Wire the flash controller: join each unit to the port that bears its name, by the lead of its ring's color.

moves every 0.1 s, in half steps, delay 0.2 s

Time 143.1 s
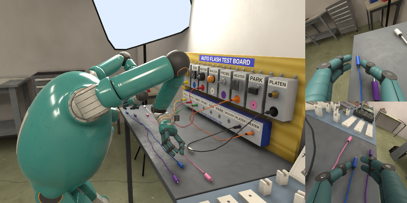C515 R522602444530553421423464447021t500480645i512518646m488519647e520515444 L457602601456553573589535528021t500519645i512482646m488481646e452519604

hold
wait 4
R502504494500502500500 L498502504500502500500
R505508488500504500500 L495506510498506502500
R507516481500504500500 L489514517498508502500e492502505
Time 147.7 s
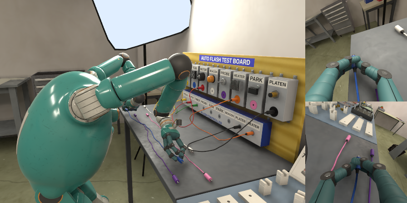C515 R523605441527553420421465450000t500493643i512498642m488515647e521517441 L455605604461553575591536522000t500507643i512502642m488485647e450521606

Rt500510496i500497499m500484494
hold
hold
hold
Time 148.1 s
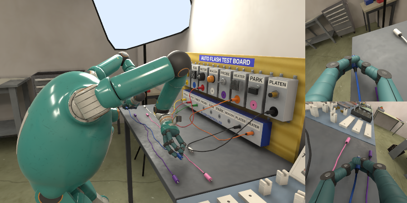C515 R523602441527553420421465450000t500491644i512499643m488515647e521515440 L455602603461553575591536522000t500508644i512501643m488485647e449519605

L500502500
hold
L500502500
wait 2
R501500508500498500500 L506496498500502500500
R503498516500494500500 L514490493500506500500
R508494529500488500500 L527478490500514500500
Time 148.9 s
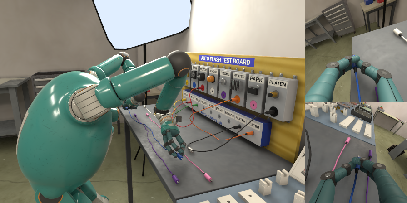C515 R523602441527553420421464450000t500491644i512499643m488515647e521515441 L455602603461552575591536522000t500508644i512501643m488485647e450519605

R513492545500482500500 L539468485500520500500e511474483
R517490563500476500500 L553456480500526500500e514466475
R522488575500472500500 L563448477500532500500e510464475
R522488579500468498500 L568444475500536500500e506462475
